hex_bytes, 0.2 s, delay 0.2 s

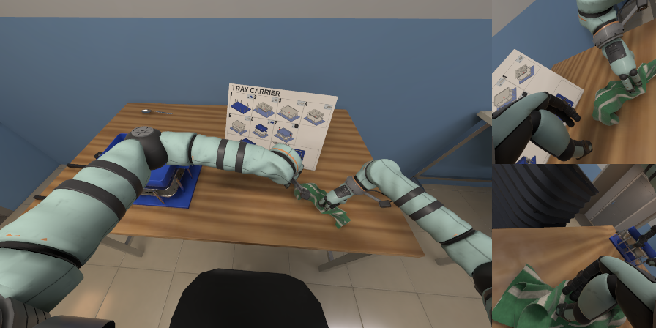R 290 568 250, -2 100 0, -98 -2 -18, 13, tips 13 18 105, 18 43 106, 3 44 106. L 145 462 296, 1 100 0, -63 0 -78, 32, tips 12 -17 104, 18 -61 105, 3 -62 105. Base. Head 4 44. Camera 582, -1 78 63, 100 1 0

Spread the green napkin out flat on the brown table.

800800800800800800FFF8028587F08017CD7EB8077DB7F78047FD8018008008009B8800800800800800800800800800800800800800800
